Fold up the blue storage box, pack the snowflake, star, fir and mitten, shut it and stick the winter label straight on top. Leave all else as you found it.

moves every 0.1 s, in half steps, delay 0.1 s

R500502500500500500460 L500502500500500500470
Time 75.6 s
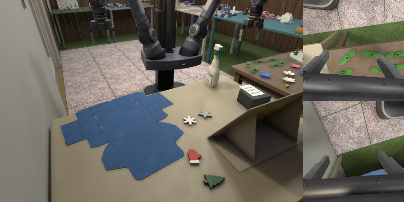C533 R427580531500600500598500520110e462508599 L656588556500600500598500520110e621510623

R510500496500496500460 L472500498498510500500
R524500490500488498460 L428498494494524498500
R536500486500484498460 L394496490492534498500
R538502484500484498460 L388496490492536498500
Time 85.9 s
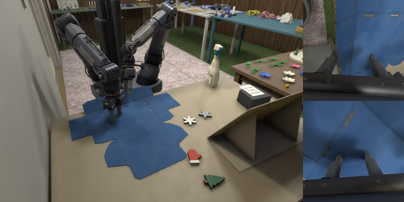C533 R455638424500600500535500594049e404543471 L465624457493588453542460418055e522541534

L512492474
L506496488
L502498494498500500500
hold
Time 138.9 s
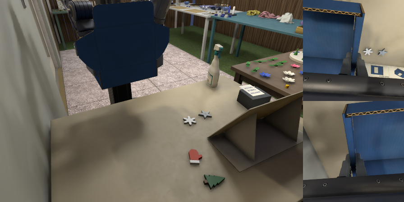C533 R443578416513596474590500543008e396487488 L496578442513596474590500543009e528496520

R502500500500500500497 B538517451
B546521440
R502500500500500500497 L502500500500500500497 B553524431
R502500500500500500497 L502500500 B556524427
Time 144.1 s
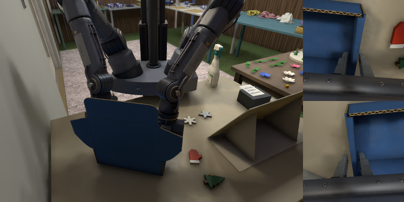C533 R451629373493596472597500477024e433507426 L508629359493596472597500477025e556519412

R500456506 L500458504
R504414510500500500540 L506420508500500500540
R526400520502498498540 L530414506500494500540
R552422530506496498540 L560440498504486500540
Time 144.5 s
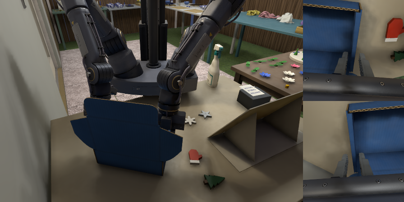C533 R453615375494596472597500477024e429500435 L511617360494596472598500479025e560512418

R578454540508494500540 L582470484506478500540
R594482548508494500533 L592494474506476500540
R600502554508494498500e540502486 L592516462504474498540
R600510554508494498500 L586526452504474498528
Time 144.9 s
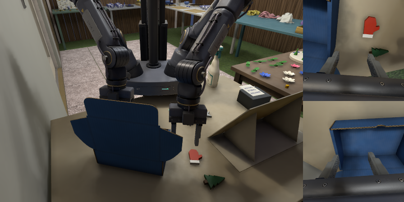C533 R471609383495597477598501481067e435497437 L529614354498597474600501495065e569512420

R598516554510494498500 L576536446506474500500e524550470
R598518552510494498500 L568542442506476500500e520558464
R596522552510494498500 L560550448504478500500
R598522554510494498500 L554550456502480498500
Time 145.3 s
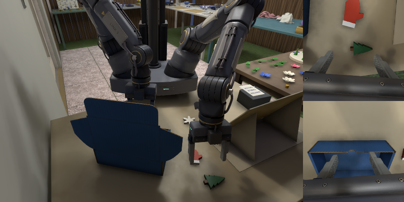C533 R492613394497599484599501486070e447499432 L543623342502598479599500513091e572522413

R598522552510494498500 L532532476500488498500
R600522552510494498500 L510512492500494500500
R598522548508492498500
R602524550510492498500e570536478
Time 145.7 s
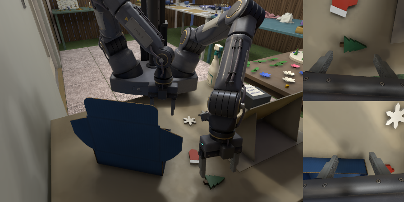C533 R513617404498600491600501491070e461504428 L548627339504598480598500519091e573527411

R600522546510494498500e568542480 L498498502
R600524546510494498500e570544482
R588534540508492498500
R574544532508494498500
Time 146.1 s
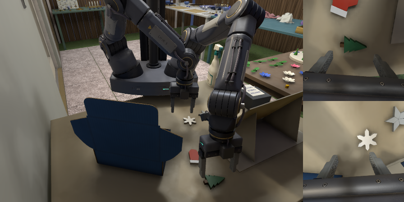C533 R534623413499600498600501496070e476512424 L548627339504598480598500518091e573526411

R544534520
hold
R500500502
hold
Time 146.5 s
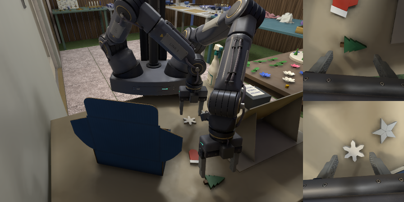C533 R540627415500600500600500497070e482517423 L548627339504598480598500518091e573526411

R498504500 L498504502
R498528498500498498500 L498528502
R498552498 L498552502
R500554500 L500554500
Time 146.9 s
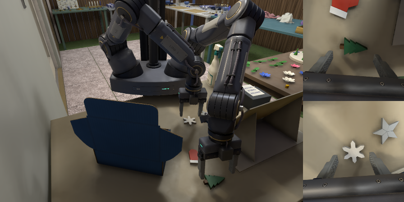C533 R540632415500600500600500498070e483520422 L547632339504598480598500518091e572529409

R500542500 L500540500
R498522500 L500520502
L498508502
R498500502
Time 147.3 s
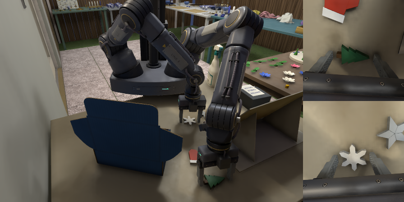C533 R540638415500600500600500498070e486523421 L548638339504598480598500518091e571532408

R498500502500500500492 L498498502500500498492
L498498502
hold
R500500502500500500492
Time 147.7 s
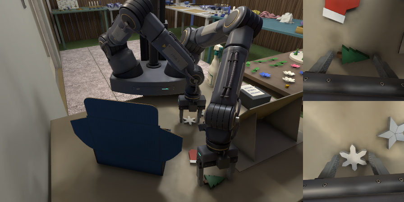C533 R540638415500600500600500498062e486523421 L547638339504598480598499518084e571532408

R500500502500500500492 L498500502500500500492
R498500502500500500492
R498500500500500498492 L498500502500500500492
hold
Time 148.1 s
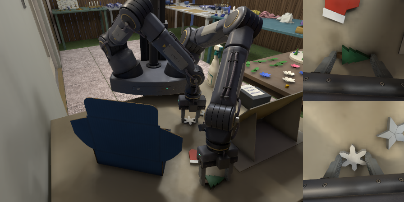C533 R540638415501600500600499498051e486523421 L547638339504598480598499518073e571532408

L500498502500500500492
R498500502500500500492
L498498500500500500492
L498500500
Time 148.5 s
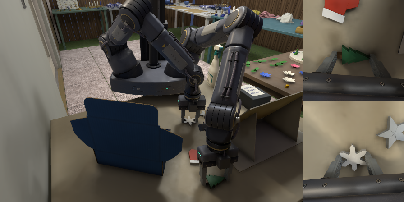C533 R540638415501600500600499498051e485523421 L548638339504598480598500518072e571532408

hold
hold
hold
R492458498498500500500 L494460504498504500500
R478418490498502500500 L488422506498508500500
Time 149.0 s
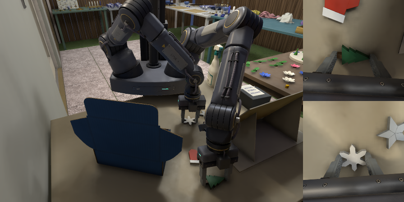C533 R540636414501600500600499497051e484521421 L547636339504598480598500518072e571531408

R450410476496506500500e432444508 L470410512500520500500e512456526
R424438464496510502500e422456502 L458430522502530500500
R408454452494510502500 L458434526500534500500
R404460450494510502500 L462430528500536500500
